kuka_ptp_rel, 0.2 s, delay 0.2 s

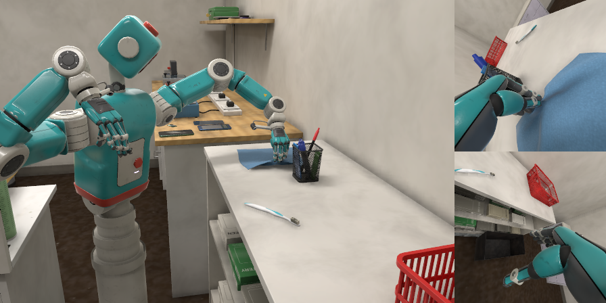R joints 100 71 -36 128 -88 112 -128, 289 -211 194, 0 0 -100, 100 0 0, 63, tips 10 -8 81, 14 69 82, 3 70 83, -8 70 80, -19 69 68. L joints -24 124 -8 79 7 50 80, 365 324 26, 6 -7 -100, -64 77 -10, 0, tips 9 -28 83, 15 -31 82, 2 -32 84, -9 -28 80, -18 -30 72. Torso joints 204. Camera 847 -656 409, -53 79 -32, 83 56 0

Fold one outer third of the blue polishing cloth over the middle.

R: PTP_REL {A1 -0.02, A2 -0.04, A3 -0.04, A4 -0.05, A5 -0.06, A6 -0.01, A7 -0.03}
L: PTP_REL {A1 4.48, A2 -6.43, A3 -1.74, A4 -3.93, A5 0.79, A6 6.52, A7 -3.06}
L: GRIP(0.5)
